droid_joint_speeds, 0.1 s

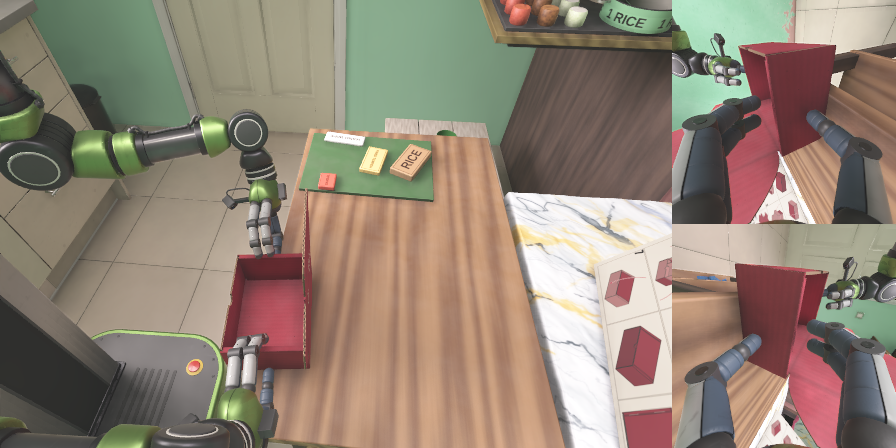R joints -1 -2 94 26 -83 -100, 463 -42 69, -1 91 -41, -24 40 89, 50, tips 0 -34 145, 12 33 147, -12 33 146. L joints 20 -9 101 27 -87 -106, 438 165 69, 19 -89 -42, 13 45 -88, 50, tips 0 34 146, 12 -33 147, -12 -33 147. Torso joints 605. Base. Camera 599 -277 663, -5 66 -75, 100 7 -1

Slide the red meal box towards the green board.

[-0.11, 0.00, 0.01, -0.02, 0.05, 0.10, 0.60, 0.000, 0.000, 0.000, 0.000, 0.000, 0.000, 0.000, 0.000, 0.000, -0.07, 0.02, -0.02, -0.01, 0.04, 0.06, 0.60, 0.000, 0.000, 0.000, 0.000, 0.000, 0.000, 0.000, 0.000, 0.000, 0.000, 0.000, 0.000, 0.00]
